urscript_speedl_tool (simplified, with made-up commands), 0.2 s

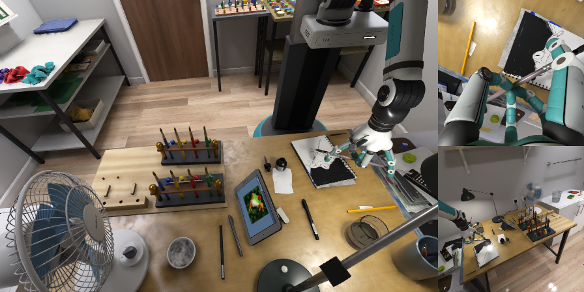R 419 575 399, -1 100 -8, 38 7 92, 7, tips 0 -9 132, 89 -22 145, 6 11 134, -7 11 134, -90 -27 145. Base. Camera 668, -5 76 65, 100 7 0

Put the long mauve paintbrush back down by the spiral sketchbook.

speedl(in_tool([0.020, -0.025, 0.055, 0.25, -0.10, 0.08]), a=5)
rq_move(255)
set_thumb([0.000, 0.000, 0.000])
set_index([0.000, 0.000, 0.000])
set_middle([0.000, 0.000, 0.000])
set_ring([0.000, 0.000, 0.000])
set_little([0.000, 0.000, 0.000])
set_base([0.000, 0.000, 0.00])
